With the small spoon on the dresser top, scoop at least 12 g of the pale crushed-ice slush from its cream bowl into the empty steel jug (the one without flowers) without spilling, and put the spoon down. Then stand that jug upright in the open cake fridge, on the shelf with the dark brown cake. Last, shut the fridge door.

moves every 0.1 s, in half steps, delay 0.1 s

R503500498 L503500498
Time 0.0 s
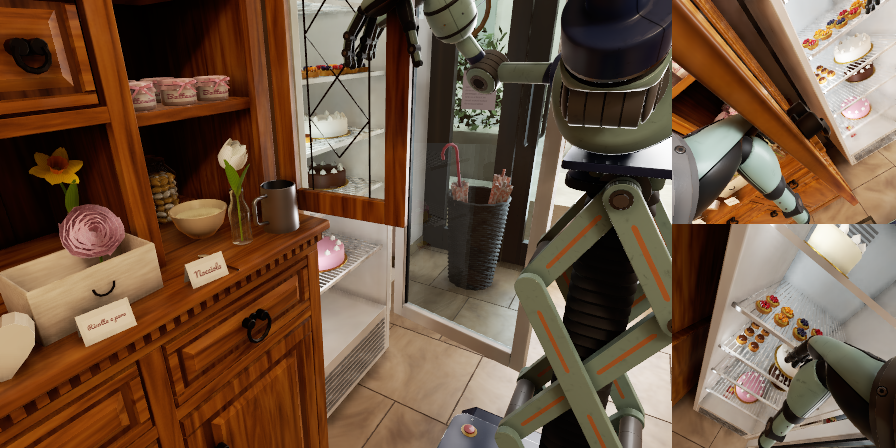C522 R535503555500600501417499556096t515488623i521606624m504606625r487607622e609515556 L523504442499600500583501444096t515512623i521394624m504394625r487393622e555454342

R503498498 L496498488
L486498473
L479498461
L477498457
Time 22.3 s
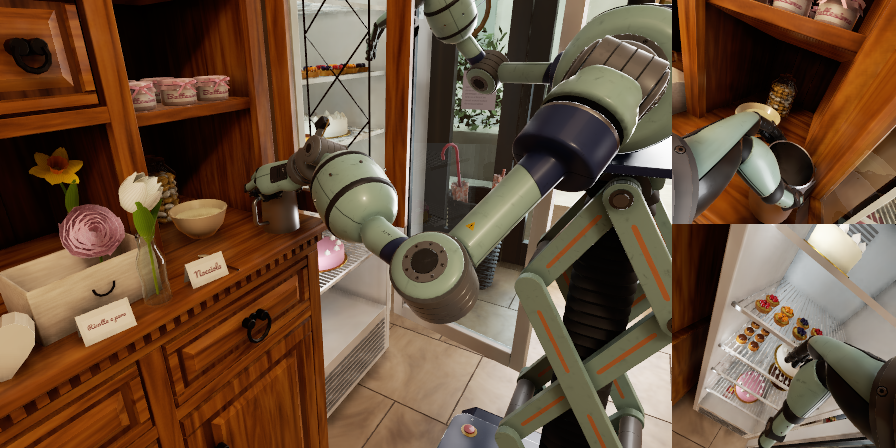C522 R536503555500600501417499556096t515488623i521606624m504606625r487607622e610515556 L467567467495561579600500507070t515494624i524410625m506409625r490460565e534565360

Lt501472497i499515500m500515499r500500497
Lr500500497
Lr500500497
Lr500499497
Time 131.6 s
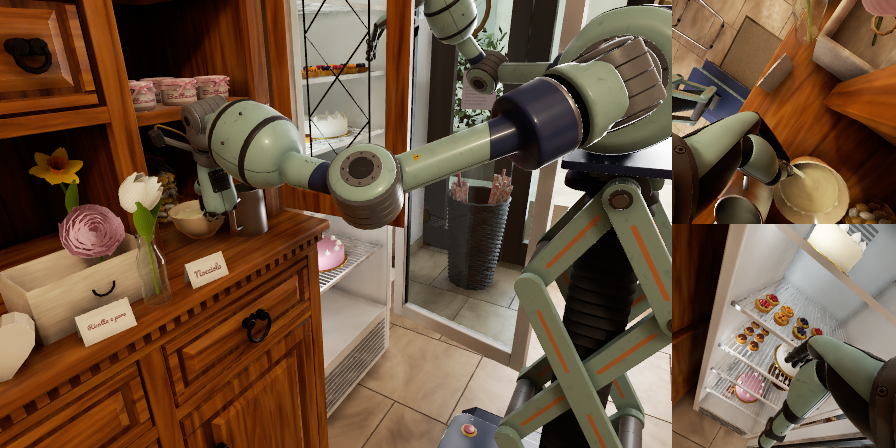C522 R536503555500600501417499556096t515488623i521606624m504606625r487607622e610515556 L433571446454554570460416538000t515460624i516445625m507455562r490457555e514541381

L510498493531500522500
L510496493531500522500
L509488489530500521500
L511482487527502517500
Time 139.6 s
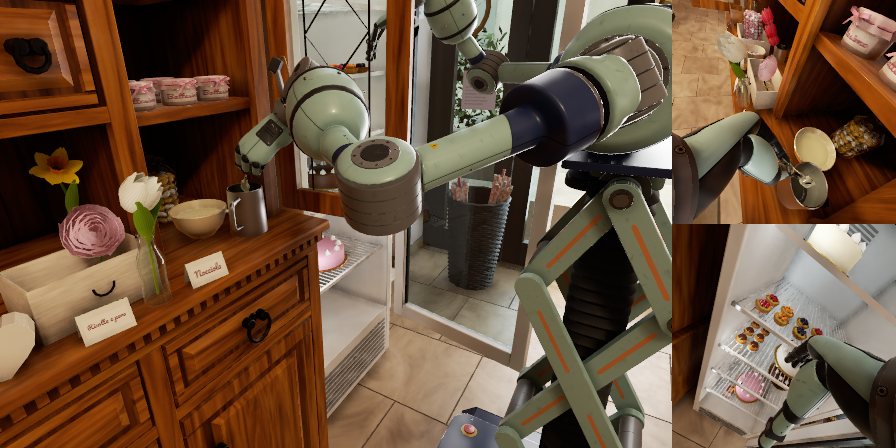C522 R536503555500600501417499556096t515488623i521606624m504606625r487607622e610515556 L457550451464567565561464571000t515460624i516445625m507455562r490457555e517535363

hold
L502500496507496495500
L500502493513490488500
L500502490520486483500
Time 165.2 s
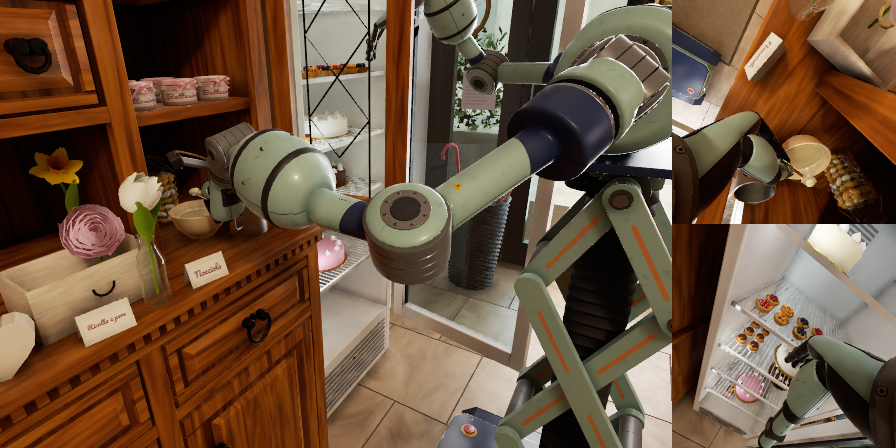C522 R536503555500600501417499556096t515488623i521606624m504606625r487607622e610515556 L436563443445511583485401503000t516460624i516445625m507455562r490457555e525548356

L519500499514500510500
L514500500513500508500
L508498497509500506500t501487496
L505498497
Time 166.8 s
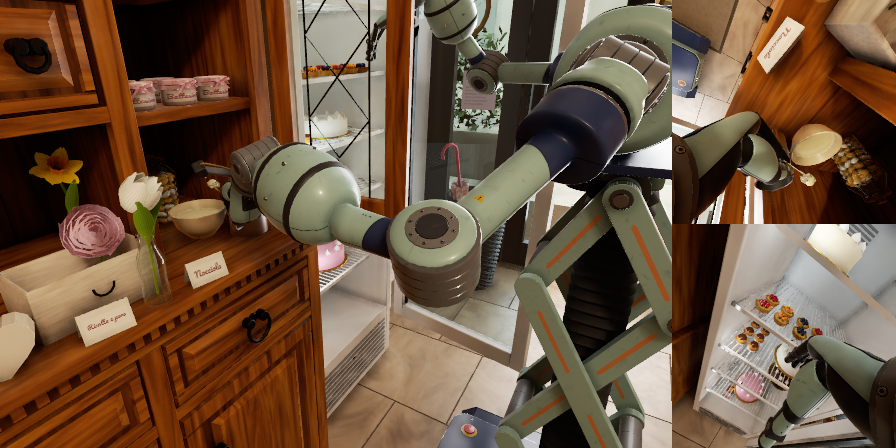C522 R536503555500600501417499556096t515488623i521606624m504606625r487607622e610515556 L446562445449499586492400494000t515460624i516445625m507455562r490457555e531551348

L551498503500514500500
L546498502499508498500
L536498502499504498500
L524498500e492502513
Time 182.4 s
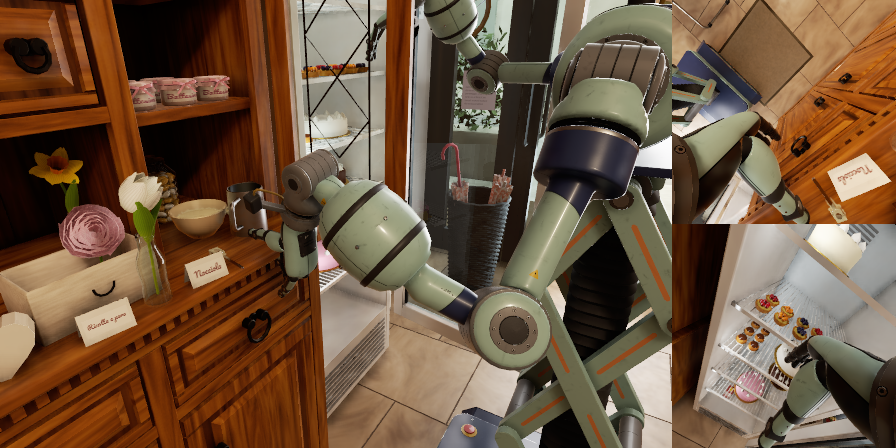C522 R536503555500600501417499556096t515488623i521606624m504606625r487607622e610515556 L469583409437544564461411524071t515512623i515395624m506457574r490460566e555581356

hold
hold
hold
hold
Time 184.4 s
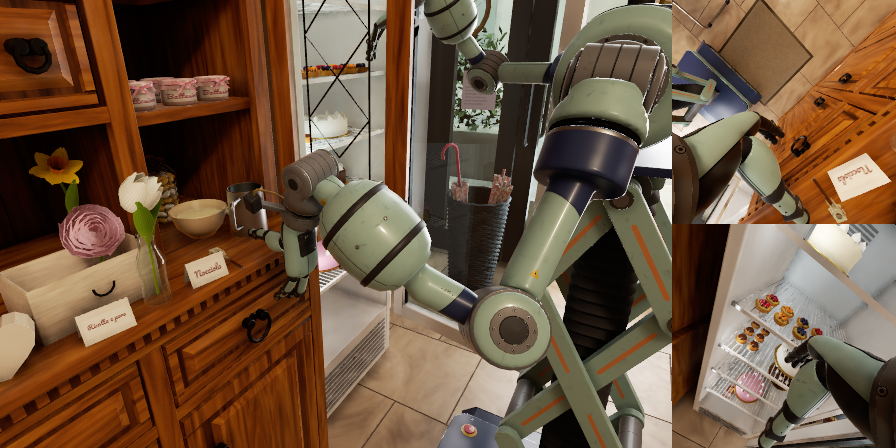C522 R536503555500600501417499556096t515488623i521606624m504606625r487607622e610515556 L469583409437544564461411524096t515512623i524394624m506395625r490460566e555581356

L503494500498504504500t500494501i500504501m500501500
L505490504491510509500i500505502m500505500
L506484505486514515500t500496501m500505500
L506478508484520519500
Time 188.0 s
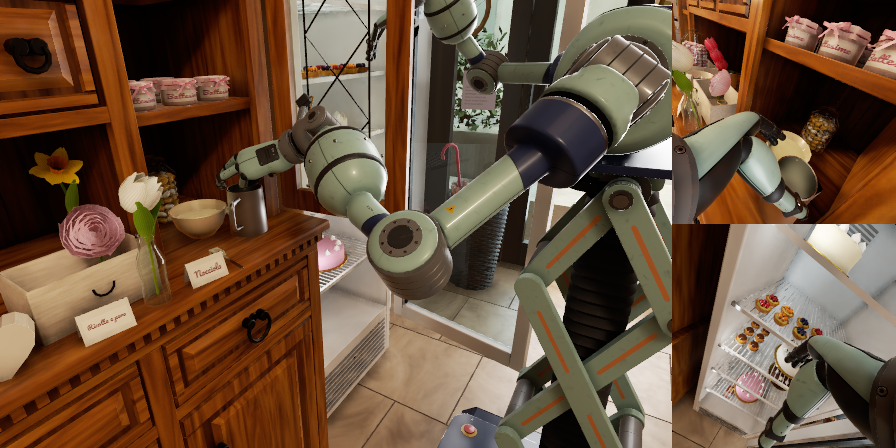C522 R536503555500600501417499556096t515488623i521606624m504606625r487607622e610515556 L453557459462562569587500549093t515507624i524399626m506399625r490460566e527560366

hold
hold
L502498496
L502498496
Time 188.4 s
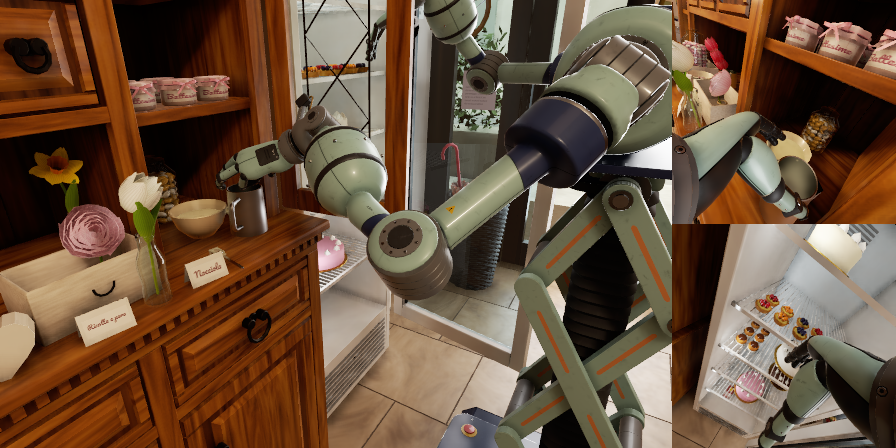C522 R536503555500600501417499556096t515488623i521606624m504606625r487607622e610515556 L453557458462562569587500549093t515507624i524399626m506399625r490460566e527560366

hold
hold
L498506501
L497514507
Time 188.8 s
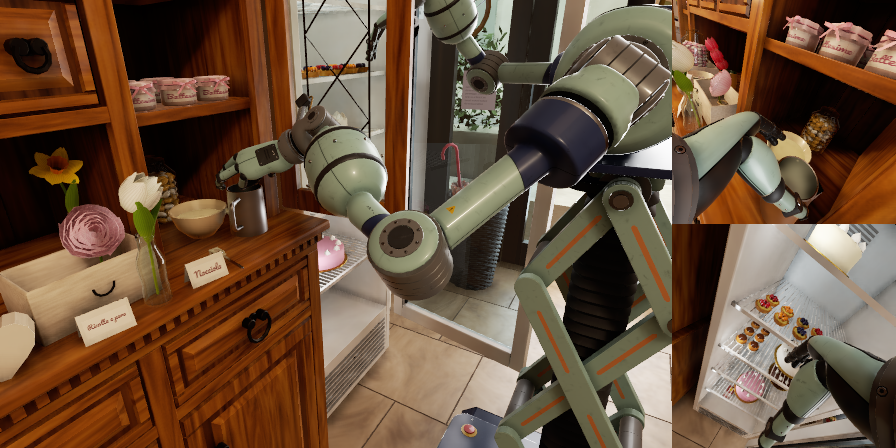C522 R536503555500600501417499556096t515488623i521606624m504606625r487607622e610515556 L453558458462562569587500549093t515507624i524399626m506399625r490460566e527560366

L497522512
L493524515
L493526515
L496524515
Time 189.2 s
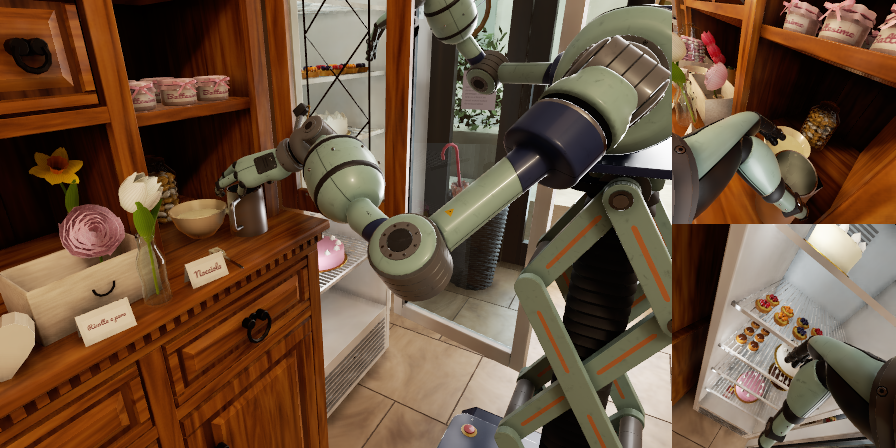C522 R536503555500600501417499556096t515488623i521606624m504606625r487607622e610515556 L451563461462562569587500549093t515507624i524399626m506399625r490460566e528562369

L497520512
L496516508
hold
hold
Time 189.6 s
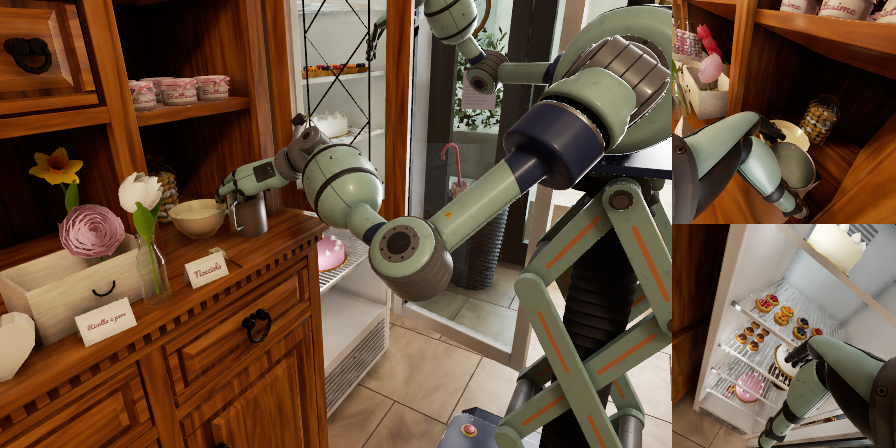C522 R536503555500600501417499556096t515488623i521606624m504606625r487607622e610515556 L450567464462562569587499549093t515507624i524399626m506399625r490460566e528564372

L503498498
hold
hold
hold
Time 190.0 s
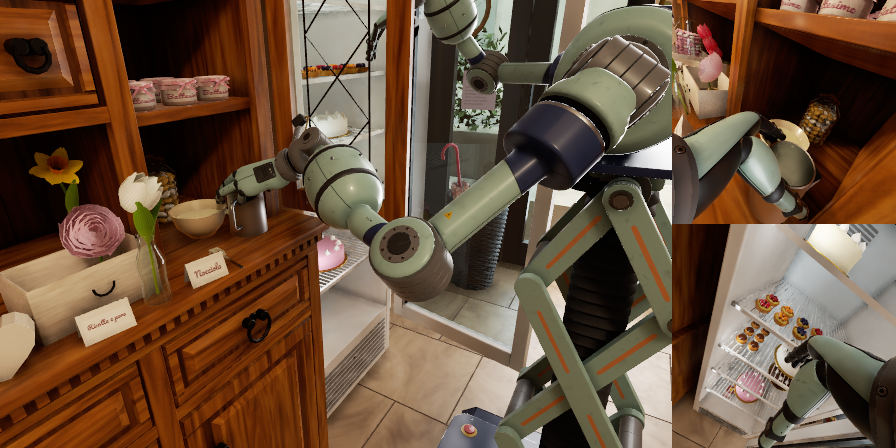C522 R536503555500600501417499556096t515488623i521606624m504606625r487607622e610515556 L450567464462562569587499549093t515507624i524399626m506399625r490460566e528565372

hold
Lt500495500i500502499m500504500
Lt500494500i500504499m500505500
Lt500495500i500504500m500505500
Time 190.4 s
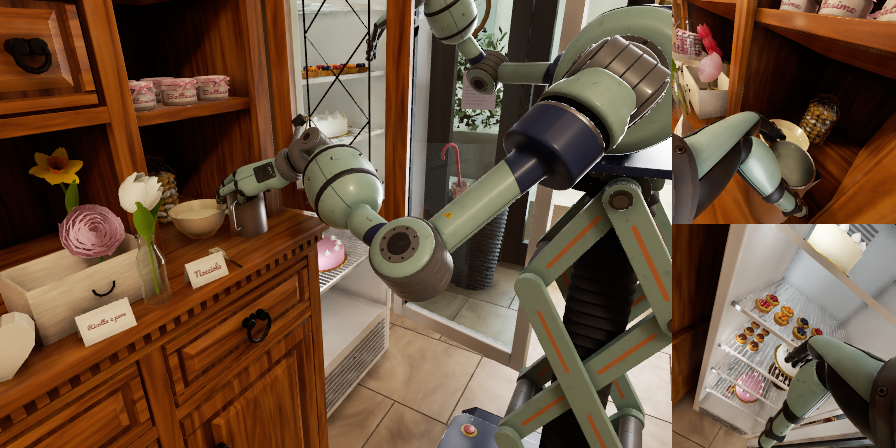C522 R536503555500600501417499556096t515488623i521606624m504606625r487607622e610515556 L450567464462562569587499549087t515504624i524401626m506401625r490460566e528565372

Lt500495500i500505500m500505500
Lt500494500i500506500m500505500
Lt500494500m500505500
Lt500494500i500505500m500505500
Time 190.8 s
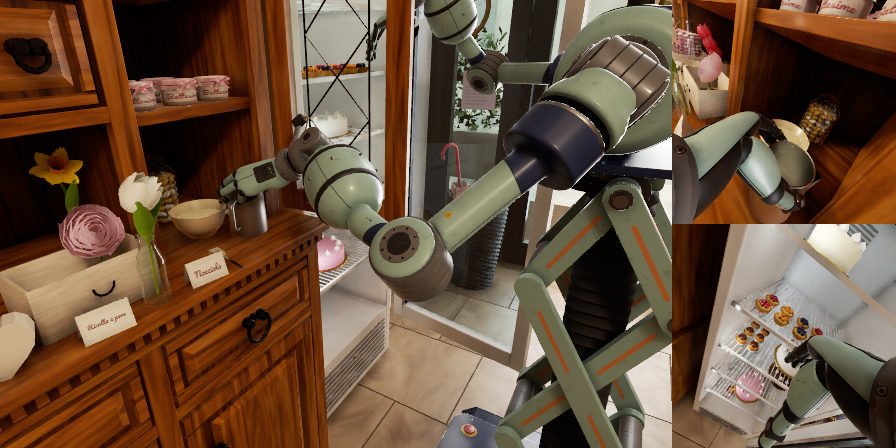C522 R536503555500600501417499556096t515488623i521606624m504606625r487607622e610515556 L450567464462562569587499549074t515497624i524408625m506408625r490460566e528565372

Lt500499500i500506500m501500500
Lt500495500i500502500m500502500
Lt500484500i499506501m500507500r500500498
Lt501474498i499511500m500512499r500500497
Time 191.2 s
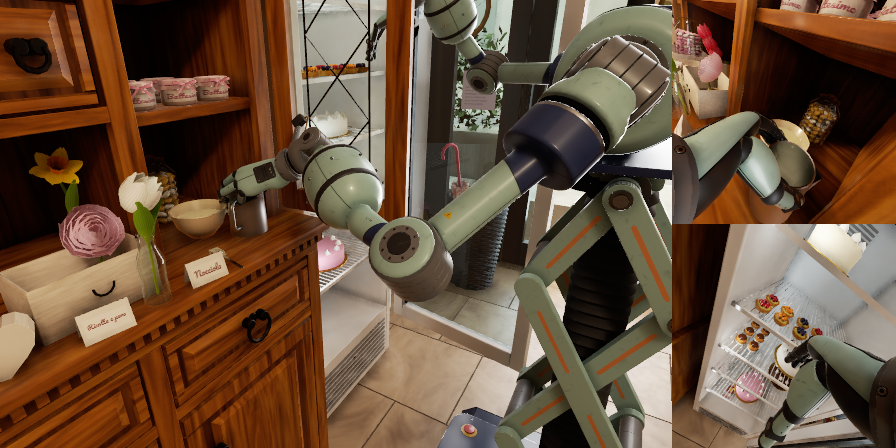C522 R536503555500600501417499556096t515488623i521606624m504606625r487607622e610515556 L450567464462562569587499549071t515496624i524410625m506409625r490460566e528565372

Lt501472497i499514500m500513498r500500497
Lt502472497i499514500m500514498r500500497
Li499514500r500500497
Lr500500497
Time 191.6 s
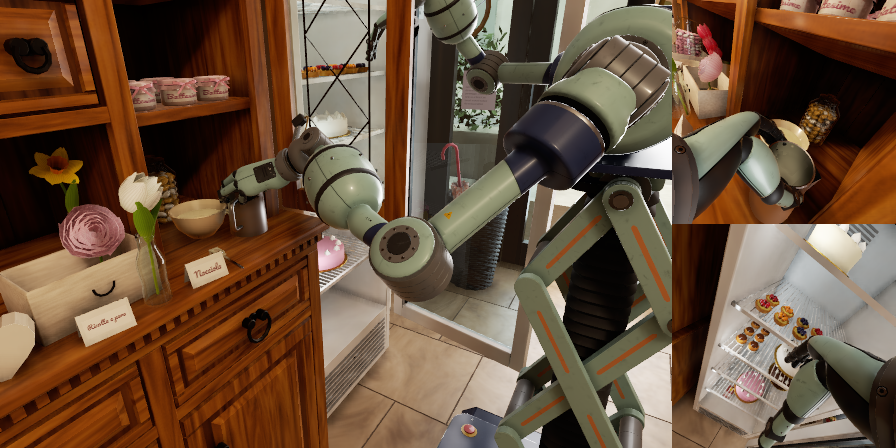C522 R536503555500600501417499556096t515488623i521606624m504606625r487607622e610515556 L450567464462562569587499549069t515494624i524411625m506410625r490460561e528565372

Lr500499497
hold
hold
R495504486e495496496 L504492495r500499498
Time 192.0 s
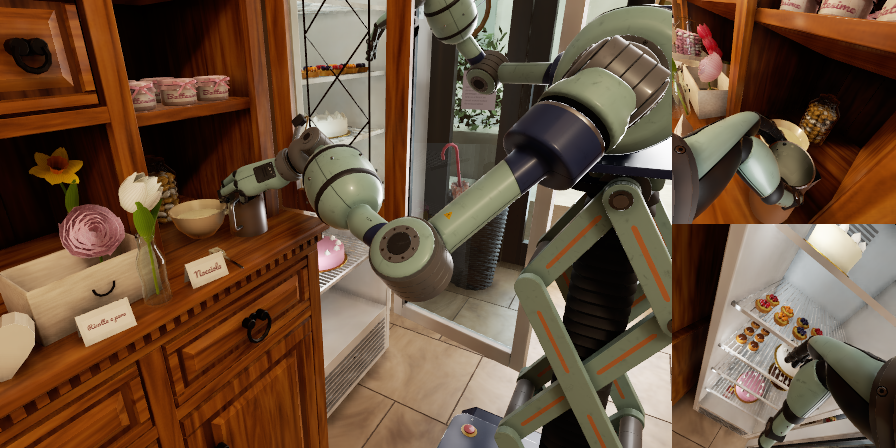C522 R536503555500600501417499556096t515488623i521606624m504606625r487607622e610515556 L450567464462562569587499549069t515494624i524411625m506410625r490459558e528565372

R484512474498500501500e496490498 L506488491498502501500
R470520458495500503500e496488498 L516482481498506501500e494488492
R458532441493500505500e491488494 L530484469500508500500e499488471
R453536430495500506500e483484487 L538486453501512502500
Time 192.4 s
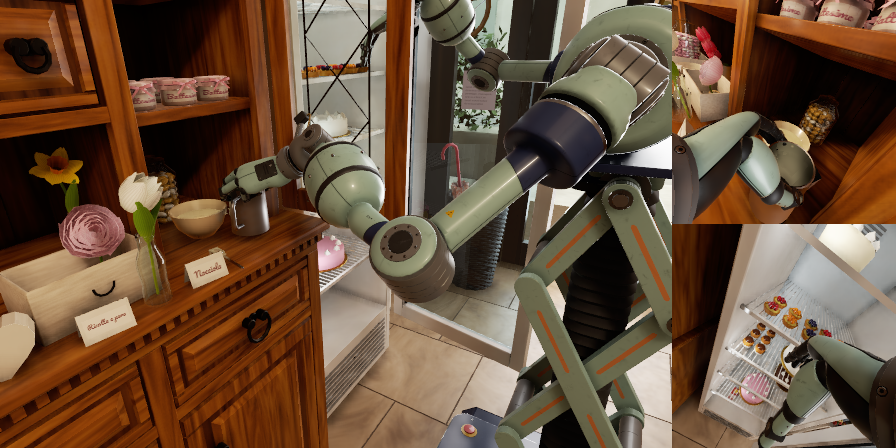C522 R530507548499600498417500556096t515488623i521606624m504606625r487607622e610514557 L452565462464562569589500546069t515494624i524411625m506410625r490458556e528563369

R449542426492500506500e468502476 L548494444500518500500
R445540423492500506500e456516465 L553496440502520499500
R444542425492500506500e450526457 L553498440502520499500
R445542426492500506500 L551498441500520500500
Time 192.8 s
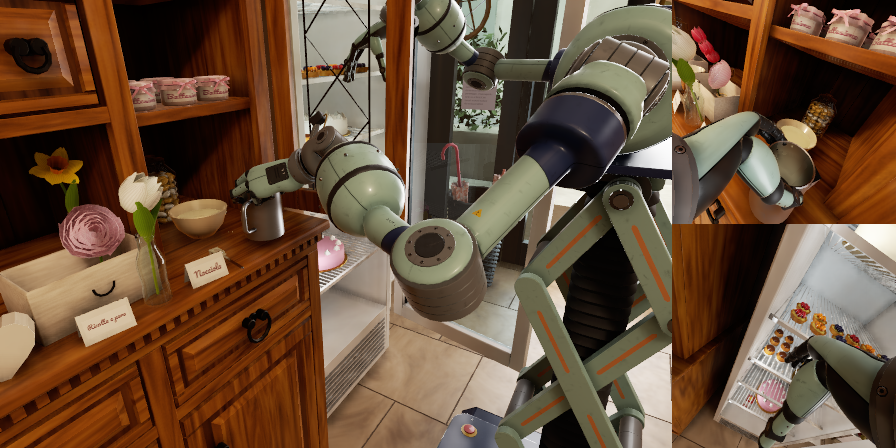C522 R518516532495600493417500556096t515488623i521606624m504606625r487607622e605513553 L463564451473562574594500534069t515494624i524411625m506410625r490458556e533557351

R447544425492500506500 L550496440500518500500
R447544425493500507500e462508461 L552500436500518500500
R450540430493500507500e466502463 L552498431500516500500
R463532445492500506500e471514467 L545496439500514500500e510372451
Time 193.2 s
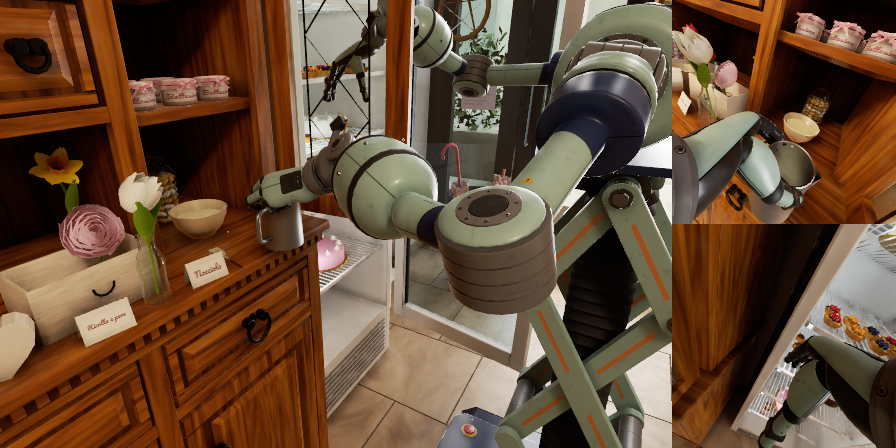C522 R505526516491599487417500556096t515488623i521606624m504606625r487607622e596517545 L474564438484562577598500520069t515494624i524411625m506410625r490458556e541541331

R477530460493498505500 L538496450497512500500
R481526470495498506500e490510485 L533494457498510501500e493368500
R487528475492500506500e487524482 L534494458500510500500e503414505
R495522479492500506500 L532492462503510500500e510454497
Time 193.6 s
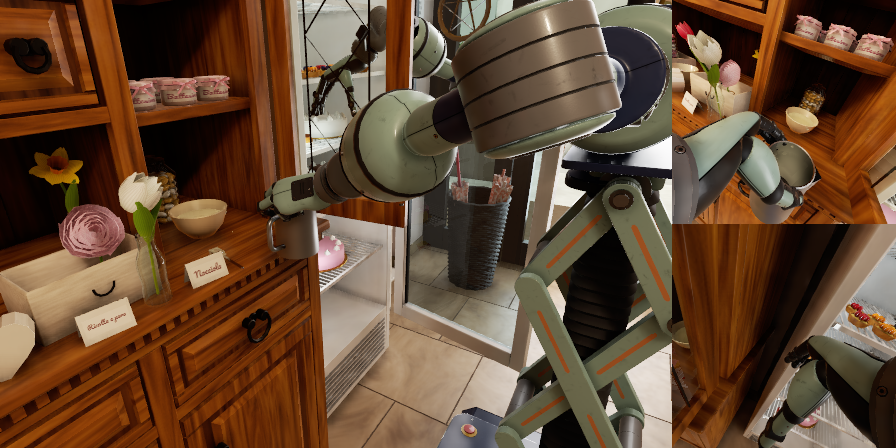C522 R498533508488598483417500556096t515488623i521606624m504606625r487607622e592519540 L481565431491562578599500511069t515494624i524411625m506410625r490458556e541506324

R500516480495500503500 L528498470502508499500e504488499
R503506490 L515498480e495504503
R503502498
hold
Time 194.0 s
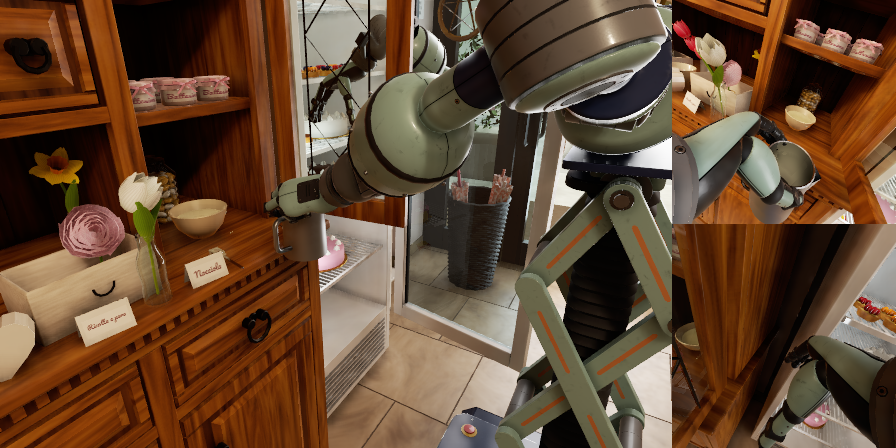C522 R497536505486597479417500556096t515488623i521606624m504606625r487607622e592523539 L485564427495562579600500506069t515494624i524411625m506410625r490458556e544497323

L506498491498500501500
L507498490
hold
R507494495
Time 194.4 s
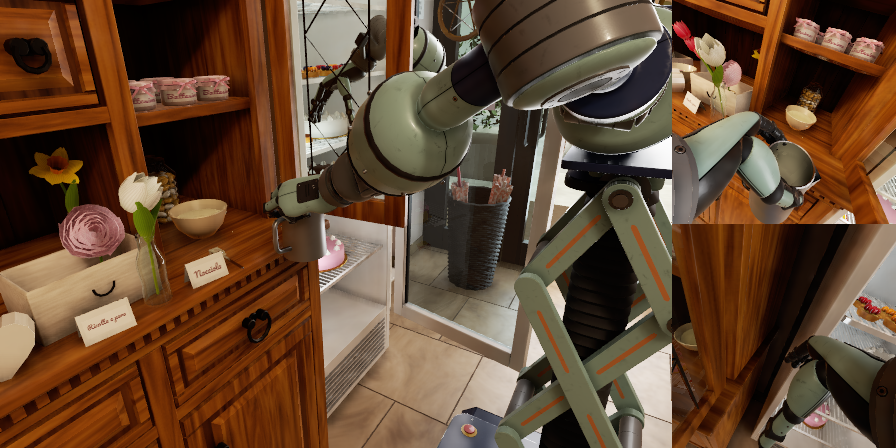C522 R497536505486597479417500556096t515488623i521606624m504606625r487607622e592523539 L485564427495562578600500506069t515494624i524411625m506410625r490458556e544497324

R507494495
Lt503472497m499514499r500499499
hold
hold
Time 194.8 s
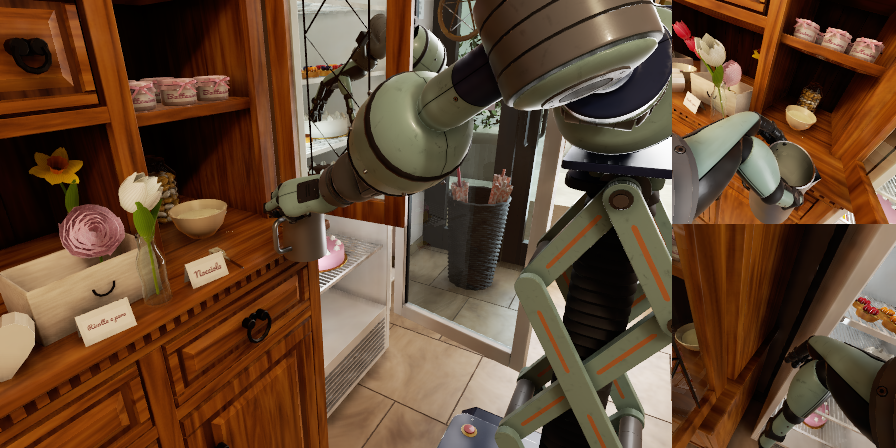C522 R498536505486597479417500556096t515488623i521606624m504606625r487607622e592523539 L485564427495562578600500507069t515494624i524411625m506410625r490457556e544497324

hold
hold
hold
hold
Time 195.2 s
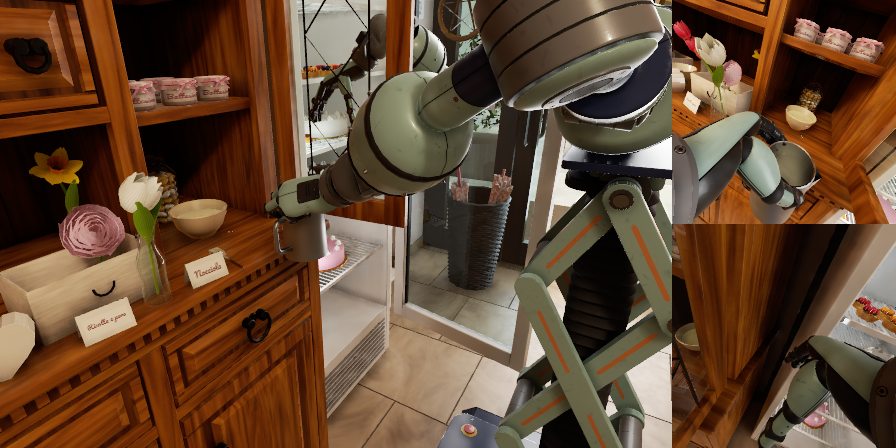C522 R498536505486597479417500556096t515488623i521606624m504606625r487607622e592523539 L485564427495562578600500507069t516494624i523411625m506410625r490457555e544497324

hold
hold
hold
hold
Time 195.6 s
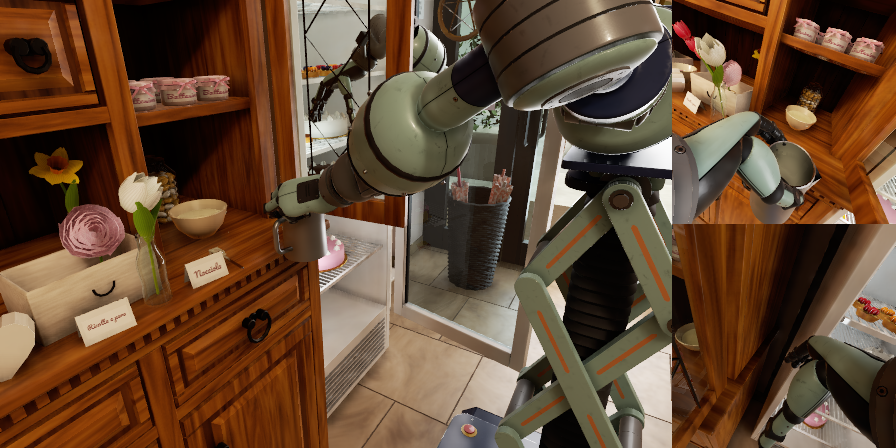C522 R497536505486597479417500556096t515488623i521606624m504606625r487607622e592523539 L485564427495562578600500507069t516494624i523411625m506410625r490457555e544497324

hold
hold
hold
hold
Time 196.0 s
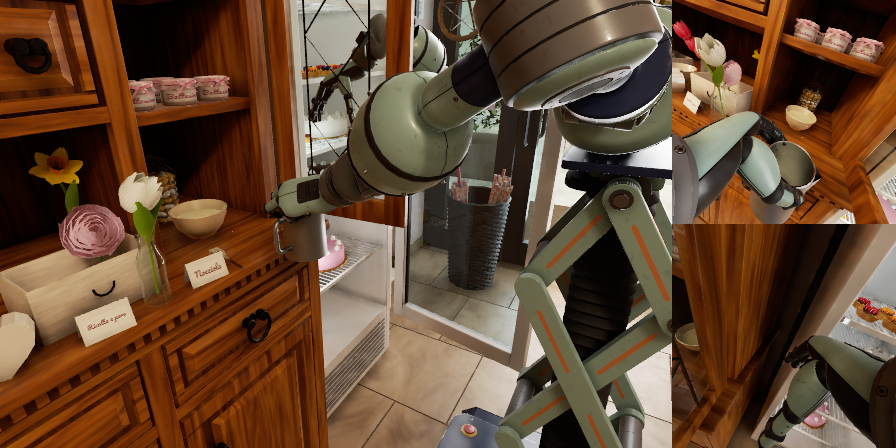C522 R498536505486597479417500556096t515488623i521606624m504606625r487607622e592523539 L485564427495562578600500507069t516494624i523411625m506410625r490457555e544497324

hold
hold
Lt501472497i500514500
hold
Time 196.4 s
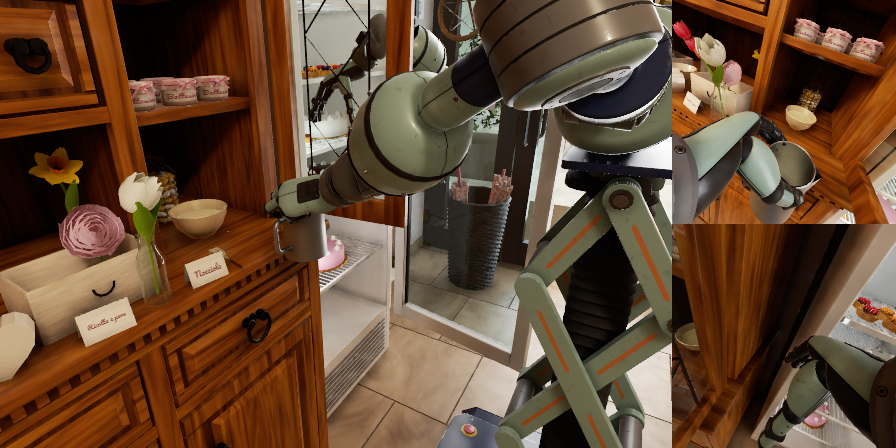C522 R498536505486597479417500556096t515488623i521606624m504606625r487607622e592523539 L485564427495562578600500507069t516494624i523411625m506410625r490457555e544497324

hold
hold
hold
hold
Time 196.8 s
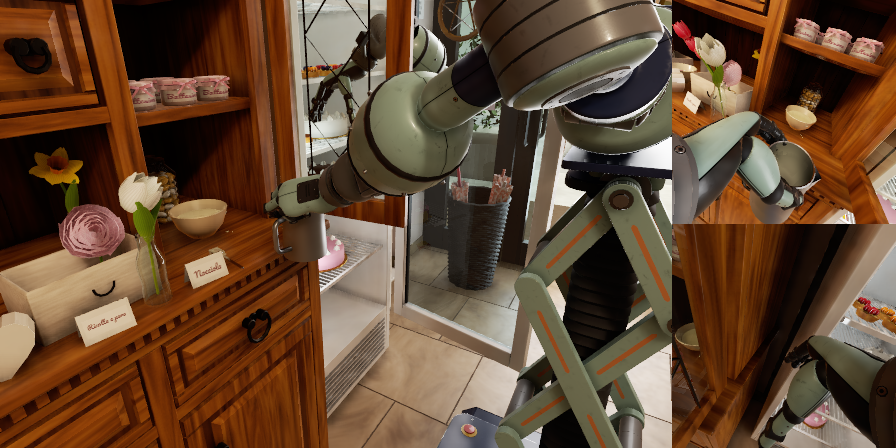C522 R498536505486597479417500556096t515488623i521606624m504606625r487607622e592523539 L485564427495562578600500507069t515494624i524411625m506410625r490457555e544497324

hold
hold
hold
hold
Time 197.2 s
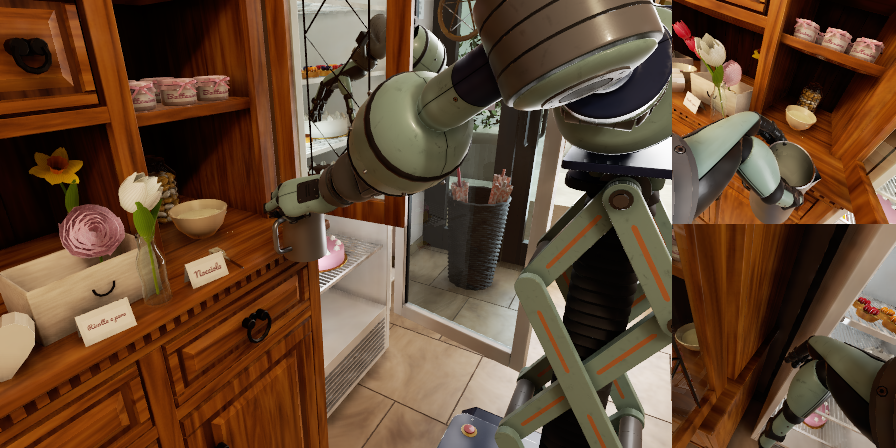C522 R498536505486597479417500556096t515488623i521606624m504606625r487607622e592523539 L485564427495562578600500507069t515494624i524411625m506410625r490457555e544497324

hold
hold
hold
hold
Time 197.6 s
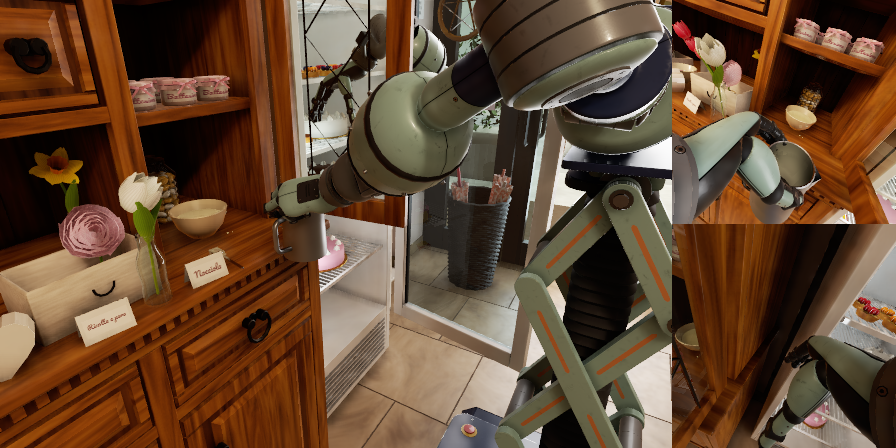C522 R498536505486597479417500556096t515488623i521606624m504606625r487607622e592523539 L485564427495562578600500507069t515494624i524411625m506410625r490457555e544497324

hold
hold
hold
hold
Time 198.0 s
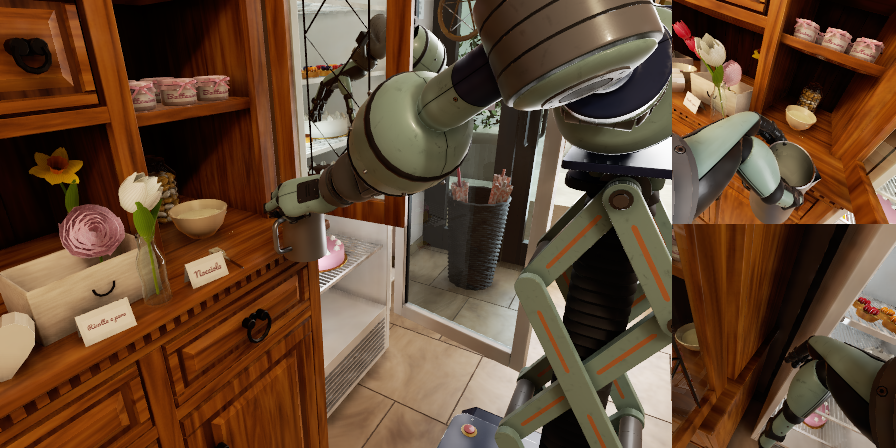C522 R498536505486597479417500556096t515488623i521606624m504606625r487607622e592523539 L485564427495562578600500507069t515494624i524411625m506410625r490457555e544497324

hold
hold
hold
hold
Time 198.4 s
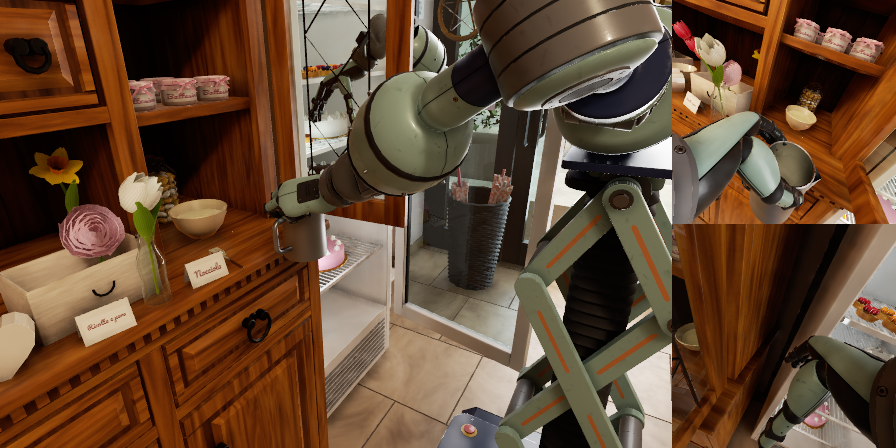C522 R498536505486597479417500556096t515488623i521606624m504606625r487607622e592523539 L485564427495562578600500507069t515494624i524411625m506410625r490457555e544497324

hold
hold
hold
hold
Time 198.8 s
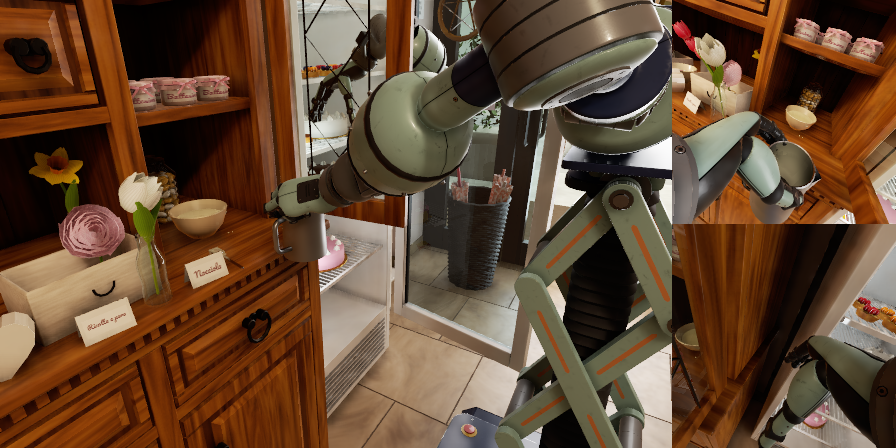C522 R498536505486597479417500556096t515488623i521606624m504606625r487607622e592523539 L485564427495562578600500507069t515494624i524411625m506410625r490457555e544497324

hold
hold
R503506498e495512493 L507506493e488528504
R503522498e495526493 L507520493e489542505
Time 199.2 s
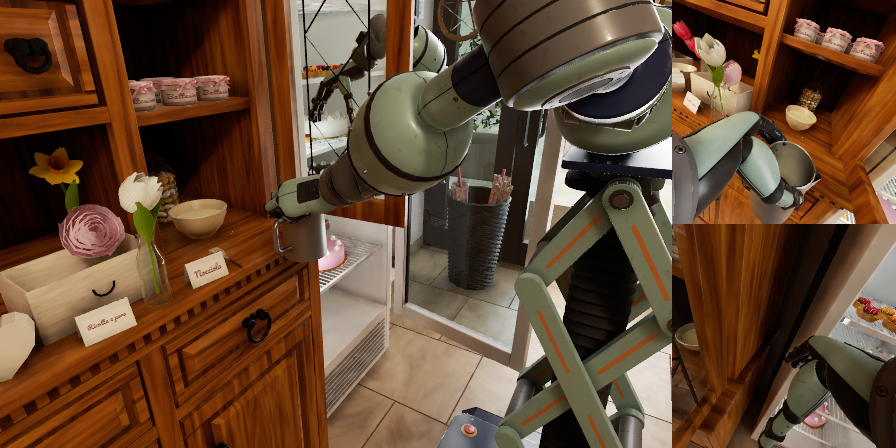C522 R498536505486597479417500556096t515488623i521606624m504606625r487607622e592523539 L485565427495562578600500506069t515494624i524411625m506410625r490457555e544497324

R505538497e495542493 L507536490e489556505
R504548499e497550495 L506548491e488566504
R503548498e497550495 L506550491e486570505
R503548498e495550493 L509548491e488568504
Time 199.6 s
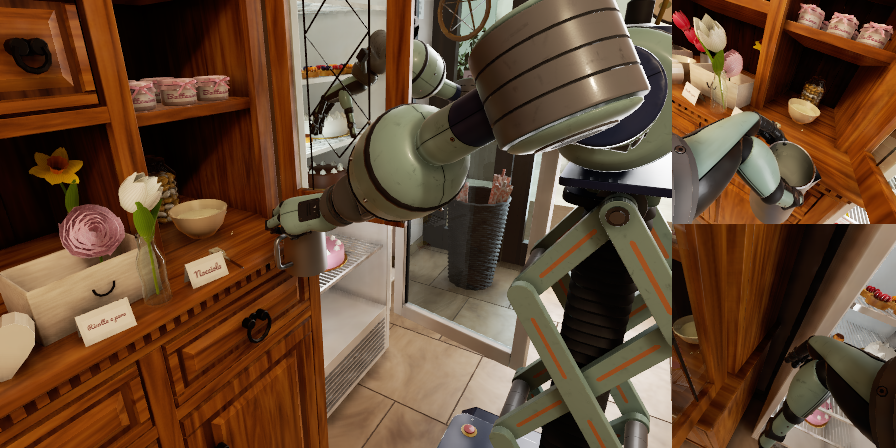C522 R498546505486597479417500556096t515488623i521606624m504606625r487607622e592531539 L484574427495562578600500506069t515494624i524411625m506410625r490457555e544505324

R503540498e495546493 L507540493e491562504
R503538498e495544493 L507540493e491560504
R503538498e495544493 L507540490e491560504
R503536498e495542493 L506534491e492556503
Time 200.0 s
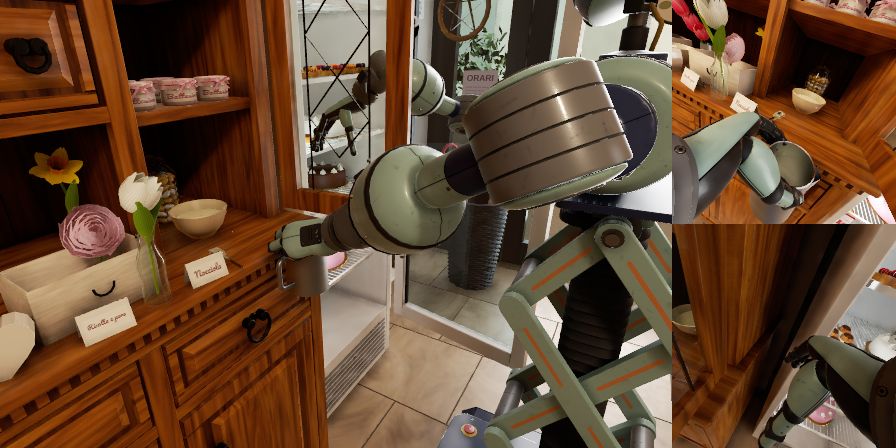C522 R498556505486597479417500556096t515488623i521606624m504606625r487607622e592541539 L485584427495562578600500507069t515494624i524411625m506410625r490457555e544516324

R503526498e494536492 L507526493e492546506
R504512499
hold
hold
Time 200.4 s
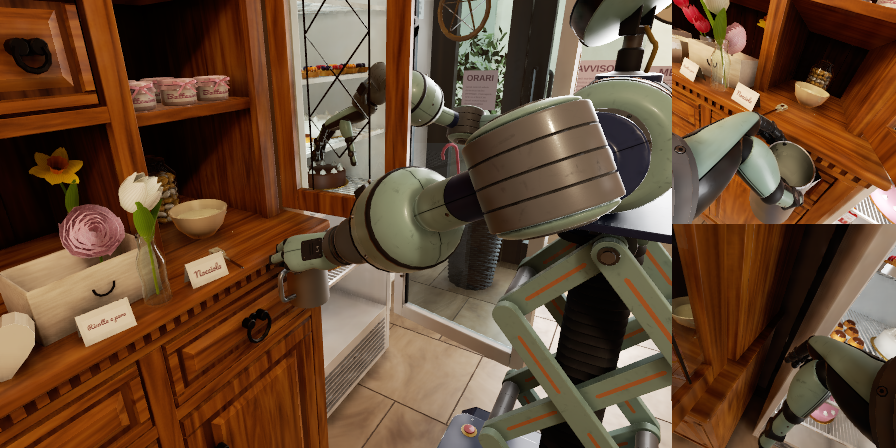C522 R498560505486597479417500556096t515488623i521606624m504606625r487607622e592548539 L485589427495562578600500507069t515494624i524411625m506410625r490457555e544522324

hold
L506502491
hold
hold
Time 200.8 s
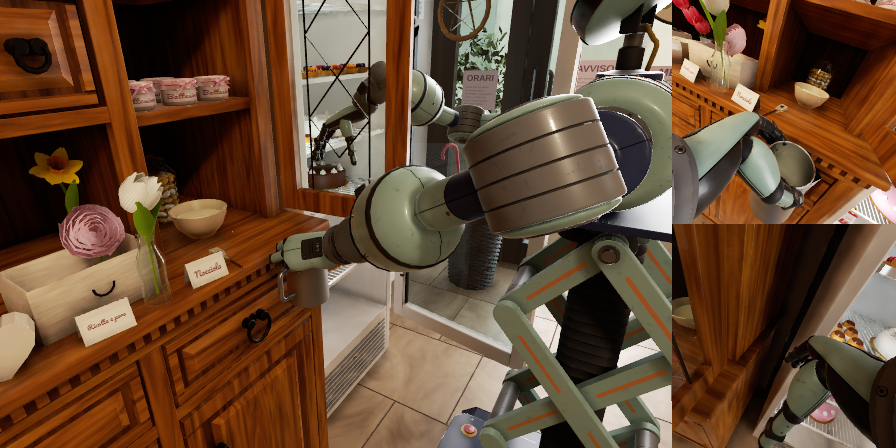C522 R498561505486597479417500556096t515488623i521606624m504606625r487607622e592548539 L485589427495562578600500506069t515494624i524411625m506410625r490457555e544522324

hold
hold
hold
R499514496497500502500 L510504493
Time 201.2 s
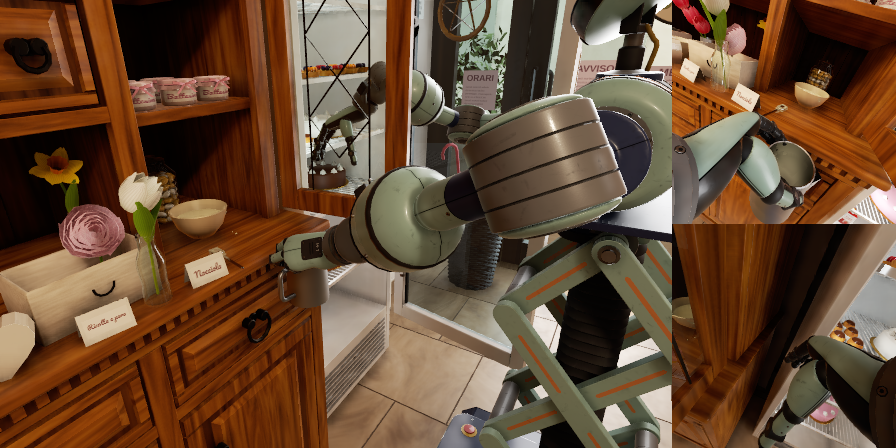C522 R498561505486597479417500556096t515488623i521606624m504606625r487607622e592548539 L485589427495562578600500507069t515494624i524411625m506410625r490457555e544522324

R497534492493500505500 L515510497
R493562487489500508500 L524522500
R488584484485502510500 L531532502
R487600482485502513500 L536542506
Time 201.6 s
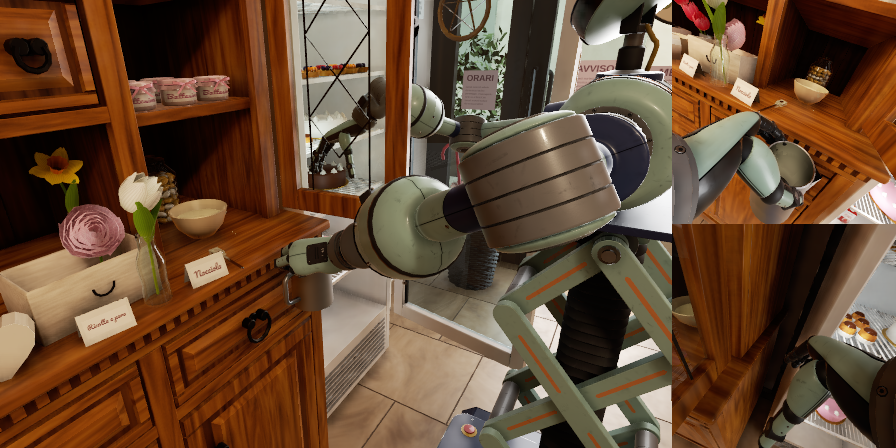C522 R496571503482595473417500556096t515488623i521606624m504606625r487607622e593554539 L487593428495562578600500507069t515494624i524411625m506410625r490457555e544524323

R486604480483502514500 L540548508
R486604480480500514500e521572485 L543550509
R486606480480500514500e520568480 L543550509
R486606480482502513500e520568473 L543550509
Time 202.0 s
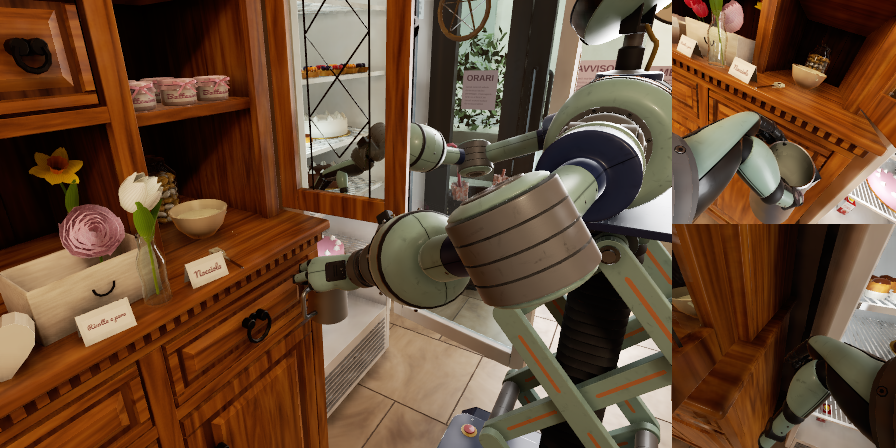C522 R491594499472588461418499557096t515488623i521606624m504606625r487607622e599571537 L495603432495562578600500506069t515494624i524411625m506410625r490457555e542536323

R488606479482502513500e517566466 L541550513503500500500
R488604479480502514500e518562463 L539550514
R495602476482502516500e518558460 L536548516
R516592467480502517500 L530550521
